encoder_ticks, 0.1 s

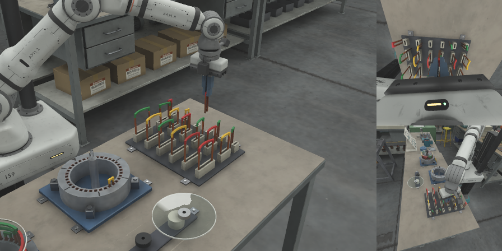R joints -57 40 68 0 72 -48, 416 545 1036, 0 1 -100, 97 25 0, 4. Torso joints 485. Camera 1246 -345 1675, -60 59 -54, 68 73 3
1402,2502,2822,2050,2864,1506,4,485

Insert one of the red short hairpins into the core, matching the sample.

1425,2416,2918,2048,2857,1418,0,485
